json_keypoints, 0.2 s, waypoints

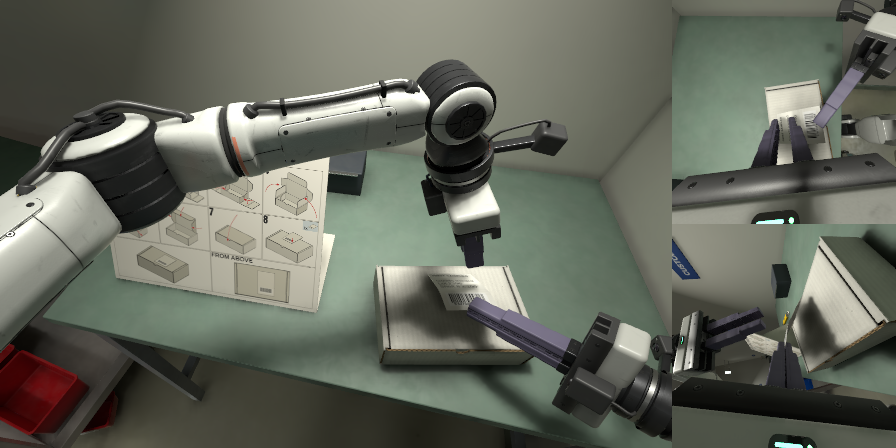R 358 -195 147, 63 74 -24, -34 -1 -94, 0. L 434 -191 184, 1 -37 -93, -100 -3 0, 19. Base. Head 2 50. Camera 147 3 582, 64 2 -77, 3 -100 0
{"right": {"points": [282.3, -283.7, 175.8, 361.7, -195.2, 156.5, 354.8, -195.5, 137.6]}, "left": {"points": [432.1, -146.1, 295.1, 414.4, -191.5, 183.7, 452.9, -190.3, 183.8]}, "base": [0.0, 0.0, 0.000], "head": [0.035, 0.872]}

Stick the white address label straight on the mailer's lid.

{"right": {"points": [283.0, -282.3, 167.8, 361.3, -192.8, 148.5, 354.4, -193.1, 129.6]}, "left": {"points": [432.6, -145.9, 285.5, 414.9, -191.4, 174.2, 453.5, -190.2, 174.3]}, "base": [-0.1, 0.0, 0.000], "head": [0.032, 0.872]}
